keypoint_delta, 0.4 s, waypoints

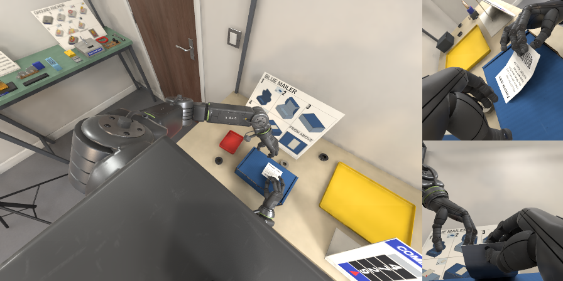R 250 625 160, -1 19 98, 61 -78 15, 0, tips 12 43 101, 19 51 104, 3 52 106, -11 81 102, -23 82 89. L 248 599 280, -1 100 1, -81 -1 58, 38, tips 13 -14 104, 17 -65 105, 4 -65 105, -10 -65 102, -23 -67 92. Base. Head 42 60. Camera 1600, 0 87 50, 100 0 0

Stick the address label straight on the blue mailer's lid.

R494520494497505499503498501t500504498i500497500m500498499r500501500 L501500500495499503502499497t500500500i500501500m500499500r500500500l500500500 B500500500 E499500
